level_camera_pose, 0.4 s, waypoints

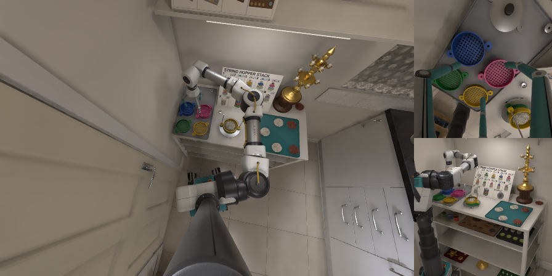R -91 892 566, 1 100 -1, 100 -1 -2, 119, tips 0 -66 199, 57 33 199, -57 33 200. Base. Camera 1016, 0 94 33, 100 0 0
R477723392501600499600499498119t500500500i500500500m500500500 B500500500

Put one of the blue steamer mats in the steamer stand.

R460735399500600500599500516119i501500500 B500501500
